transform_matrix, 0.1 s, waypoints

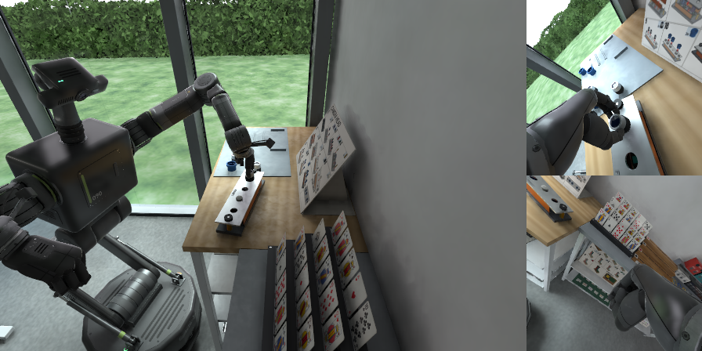R 344 -308 166, -1 0 -100, 94 33 0, 0, tips 21 44 80, 17 48 125, 6 43 74, -10 40 66, -22 39 59. L 480 305 88, 0 0 -100, 28 -96 0, 24, tips 16 -28 124, 23 -68 125, 6 -67 124, -10 -40 64, -21 -40 57. Base. Camera 838 -506 654, -29 78 -55, 94 33 -3
right matrix: -0.328 0.945 -0.006 0.344 0.945 0.328 0.004 -0.308 0.005 -0.004 -1.000 0.166; gripper: 0.000; thumb: 0.021 0.044 0.080; index: 0.017 0.048 0.125; middle: 0.006 0.043 0.074; ring: -0.010 0.040 0.066; little: -0.022 0.039 0.059
left matrix: 0.960 0.279 -0.004 0.480 0.279 -0.960 0.000 0.305 -0.003 -0.001 -1.000 0.088; gripper: 0.024; thumb: 0.016 -0.028 0.124; index: 0.023 -0.068 0.125; middle: 0.006 -0.067 0.124; ring: -0.010 -0.040 0.064; little: -0.021 -0.040 0.057
base: 0.000 0.000 0.000

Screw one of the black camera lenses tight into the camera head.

right matrix: -0.339 0.941 0.003 0.344 0.941 0.339 0.003 -0.308 0.002 0.004 -1.000 0.166; thumb: 0.022 0.045 0.081; middle: 0.006 0.043 0.075
left matrix: 0.872 -0.490 0.003 0.480 -0.490 -0.872 0.002 0.306 0.002 -0.003 -1.000 0.089; gripper: 0.009; thumb: 0.019 -0.061 0.110; index: 0.021 -0.051 0.120; middle: 0.005 -0.051 0.118; ring: -0.010 -0.041 0.059; little: -0.021 -0.040 0.054
